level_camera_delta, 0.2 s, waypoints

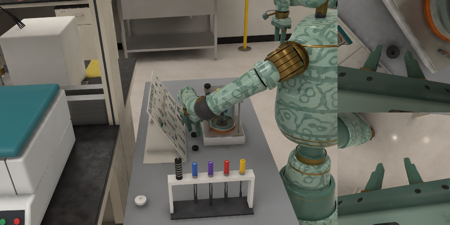R 534 640 1800, 0 100 0, -28 0 96, 44. L 65 950 1460, 13 99 11, 64 0 -77, 50. Base. Camera 982, -3 50 87, 100 6 0

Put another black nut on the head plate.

R500500500 L500512500500500501500 B500500500
